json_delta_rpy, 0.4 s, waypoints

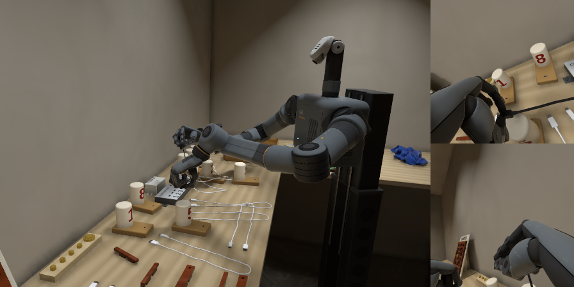R 608 -107 259, 32 87 -37, 82 -6 56, 0, tips 18 41 123, 24 50 125, 6 58 125, -14 43 56. L 622 106 151, -1 -1 -100, -100 0 1, 0, tips 16 -35 107, 25 -54 109, 6 -44 64, -13 -42 57. Base. Camera 695 1165 607, -16 -95 -26, -99 16 3

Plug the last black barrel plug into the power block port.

{"right": {"position": {"x": 1.4, "y": 1.1, "z": 0.1}, "rotation": {"roll": 0.0, "pitch": 0.0, "yaw": -0.3}, "thumb": {"thumb_x": 2.1, "thumb_y": 20.7, "thumb_z": -9.1}, "index": {"index_x": -1.0, "index_y": -11.8, "index_z": -5.0}, "middle": {"middle_x": 0.0, "middle_y": -12.9, "middle_z": -6.0}, "ring": {"ring_x": 0.1, "ring_y": 0.0, "ring_z": -0.1}}, "left": {"position": {"x": 1.8, "y": 1.5, "z": -1.2}, "rotation": {"roll": 0.4, "pitch": 0.0, "yaw": 0.0}, "thumb": {"thumb_x": 3.0, "thumb_y": -9.3, "thumb_z": -3.8}, "index": {"index_x": -0.9, "index_y": 9.9, "index_z": -5.6}, "middle": {"middle_x": 0.0, "middle_y": 0.0, "middle_z": -0.1}, "ring": {"ring_x": 0.2, "ring_y": 0.2, "ring_z": 0.7}}, "base": {"forward": 0.0, "left": 0.0, "turn_left": 0.1}}
